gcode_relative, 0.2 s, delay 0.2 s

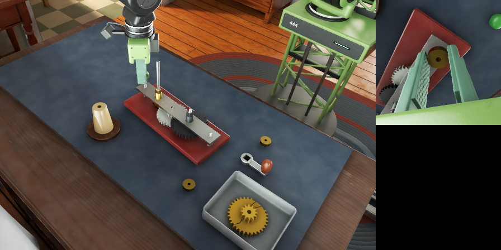R 909 -115 89, 0 0 -100, -66 -75 0, 26. Camera 1302 413 606, -51 -46 -73, -71 71 5

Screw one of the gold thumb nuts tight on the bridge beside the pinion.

G91 G1 X-0.5 Y0.8 Z-2.7 A-0.2 B-0.2 C1.0 S0.0
